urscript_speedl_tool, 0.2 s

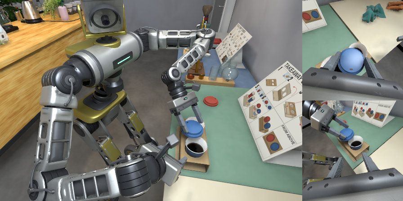R 71 446 291, 51 59 63, 77 0 -63, 58. L 163 468 436, 41 72 -56, -81 1 -59, 71. Base. Camera 612, 0 62 78, 100 0 0

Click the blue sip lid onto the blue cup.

speedl(in_tool([0.000, 0.000, 0.000, 0.00, 0.00, 0.00]), a=5) # right
rq_move(120) # right
speedl(in_tool([0.010, 0.009, 0.016, 0.00, 0.00, 0.00]), a=5) # left
rq_move(97) # left
set_base([0.000, 0.000, 0.00])
